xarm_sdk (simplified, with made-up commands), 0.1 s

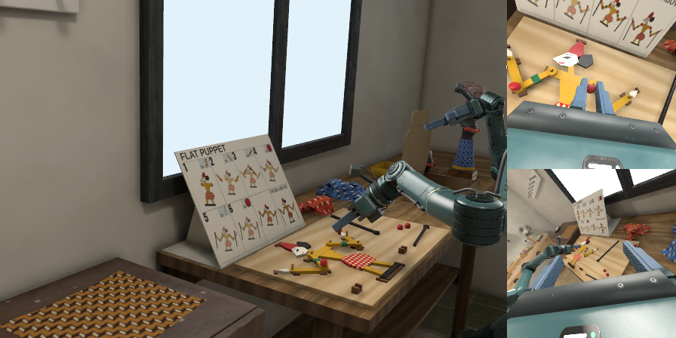R 348 -213 319, 68 67 -29, 56 -73 -40, 110. L 520 248 85, 70 -5 -71, -6 -100 1, 16. Base. Camera 194 1544 514, 39 -89 -22, -91 -41 4
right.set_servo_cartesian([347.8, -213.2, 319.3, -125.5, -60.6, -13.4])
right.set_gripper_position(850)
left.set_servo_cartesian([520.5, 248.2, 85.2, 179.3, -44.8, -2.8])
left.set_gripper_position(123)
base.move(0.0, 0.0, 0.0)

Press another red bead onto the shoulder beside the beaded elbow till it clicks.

right.set_servo_cartesian([347.8, -213.1, 319.3, -125.6, -60.6, -13.4])
left.set_servo_cartesian([534.1, 297.1, 80.6, 179.3, -44.8, -1.7])
left.set_gripper_position(0)
base.move(-0.1, 0.1, 0.0)
